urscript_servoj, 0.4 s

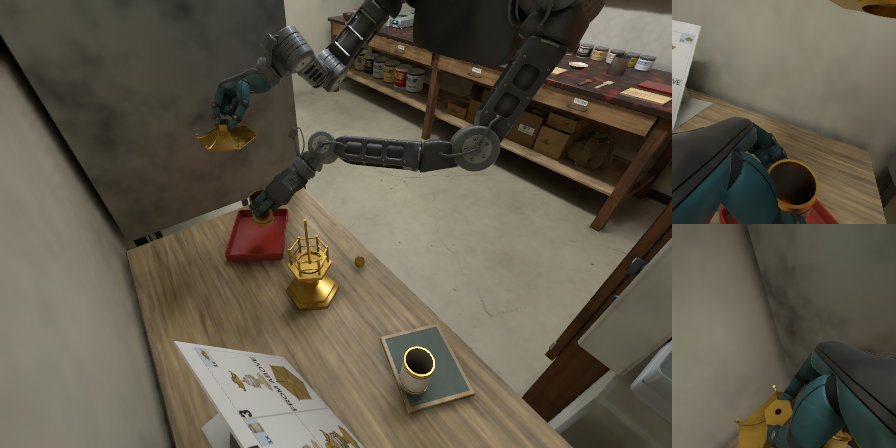R joints 39 14 -41 98 -9 -84 112, 675 -88 370, 62 39 -69, 54 -84 0, 13, tips 15 28 124, 15 66 126, 7 45 62, -10 43 56. L joints 29 4 -51 73 -17 -51 113, 640 -53 150, 40 -56 -72, -81 -59 0, 50, tips 15 -14 124, 24 -79 125, 6 -79 125, -10 -43 56. Torso joints 530. Camera 847 652 690, -40 -63 -66, -84 55 -2
servoj([0.6861, 0.2476, -0.7081, 1.7157, -0.1563, -1.4713, 1.9567]) # right
rq_move(221) # right
set_thumb([0.015, 0.028, 0.124]) # right
set_index([0.015, 0.066, 0.126]) # right
set_middle([0.007, 0.045, 0.062]) # right
set_ring([-0.010, 0.043, 0.056]) # right
servoj([0.5145, 0.0677, -0.8871, 1.2715, -0.2993, -0.8903, 1.9700]) # left
rq_move(123) # left
set_thumb([0.015, -0.014, 0.124]) # left
set_index([0.024, -0.079, 0.125]) # left
set_middle([0.006, -0.079, 0.125]) # left
set_ring([-0.010, -0.043, 0.056]) # left
set_torso([0.530])

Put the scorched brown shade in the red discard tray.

servoj([0.6870, 0.2475, -0.7070, 1.7168, -0.1547, -1.4721, 1.9553]) # right
rq_move(255) # right
set_thumb([0.017, 0.049, 0.117]) # right
set_index([0.018, 0.045, 0.119]) # right
servoj([0.5298, 0.0020, -0.9027, 1.1209, -0.3473, -0.7894, 2.0061]) # left
rq_move(162) # left
set_thumb([0.016, -0.030, 0.122]) # left
set_index([0.023, -0.071, 0.124]) # left
set_middle([0.006, -0.070, 0.123]) # left
set_ring([-0.010, -0.042, 0.056]) # left
